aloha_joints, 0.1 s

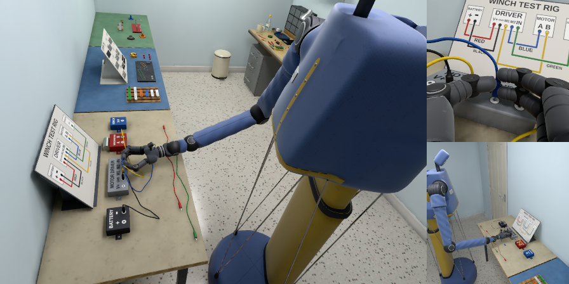R joints 6 26 -37 89 5 8 109, 809 -68 77, 85 52 -4, 53 -85 9, 0, tips 0 -14 159, 15 8 160, -15 10 161. Torso joints 931. Base. Camera 407 807 1017, -1 -77 -64, -99 -9 13
[0.097, 0.449, -0.646, 1.548, 0.089, 0.139, 1.908, 0.00, 0.000, -0.014, 0.159, 0.015, 0.008, 0.160, -0.015, 0.010, 0.161, 0.931, 0.000, 0.000, 0.000]

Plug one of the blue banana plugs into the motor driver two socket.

[0.096, 0.446, -0.647, 1.537, 0.089, 0.147, 1.906, 0.00, 0.000, 0.003, 0.149, 0.015, -0.004, 0.153, -0.015, -0.004, 0.152, 0.931, 0.000, 0.000, 0.000]
